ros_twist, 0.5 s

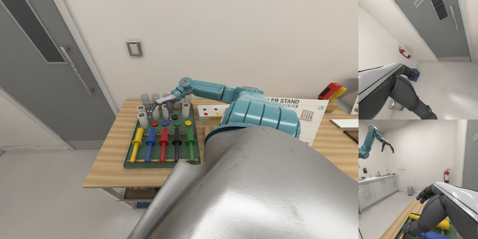R 358 -347 216, -27 73 -63, 82 52 25, 68, tips 15 5 124, 21 87 125, 4 88 125. L 458 334 529, 0 0 -100, -100 0 0, 96, tips 15 12 123, 21 -106 124, 4 -106 125. Base. Head -58 46. Camera 78 -69 618, 37 -59 -72, -85 -53 0

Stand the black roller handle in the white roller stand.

right_twist: {linear: {x: -0.077, y: -0.120, z: -0.121}, angular: {x: -0.04, y: 0.05, z: -0.01}}
right_gripper: {position: 0.053}
right_thumb: {thumb_x: 0.000, thumb_y: 0.012, thumb_z: 0.000}
right_index: {index_x: 0.000, index_y: -0.017, index_z: 0.000}
right_middle: {middle_x: 0.000, middle_y: -0.015, middle_z: 0.000}
left_twist: {linear: {x: 0.000, y: 0.000, z: 0.000}, angular: {x: 0.00, y: 0.00, z: 0.00}}
left_gripper: {position: 0.096}
left_thumb: {thumb_x: 0.000, thumb_y: 0.000, thumb_z: 0.000}
left_index: {index_x: 0.000, index_y: 0.000, index_z: 0.000}
left_middle: {middle_x: 0.000, middle_y: 0.000, middle_z: 0.000}
cmd_vel: {linear: {x: 0.000, y: 0.000}, angular: {z: 0.000}}
head: {pan: 0.00, tilt: 0.00}
